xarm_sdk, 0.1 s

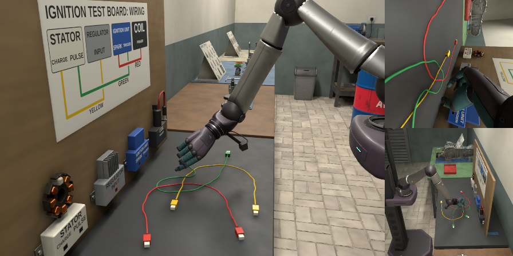R 636 -6 55, 74 -2 -67, 3 100 0, 16, tips 15 25 125, 15 69 126, 7 43 74, -10 40 66, -21 39 60. Base. Camera 384 954 515, 21 -92 -32, -98 -22 0
arm.set_servo_cartesian([635.7, -6.5, 54.7, 179.8, 47.8, 178.0])
arm.set_gripper_position(141)
arm.move_thumb(15.4, 25.0, 124.6)
arm.move_index(14.9, 68.8, 125.5)
arm.move_middle(6.7, 43.1, 73.5)
arm.move_ring(-9.9, 39.9, 65.9)
arm.move_little(-21.2, 38.7, 59.7)
base.move(0.0, 0.0, 0.0)

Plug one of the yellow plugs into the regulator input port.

arm.set_servo_cartesian([633.5, -7.4, 42.0, 179.9, 47.7, 176.0])
arm.set_gripper_position(142)
arm.move_thumb(15.1, 24.9, 124.6)
arm.move_index(14.7, 68.7, 125.6)
arm.move_middle(6.7, 43.2, 73.7)
arm.move_ring(-10.0, 39.9, 65.7)
arm.move_little(-21.3, 39.1, 59.4)
base.move(0.1, 0.0, 0.0)
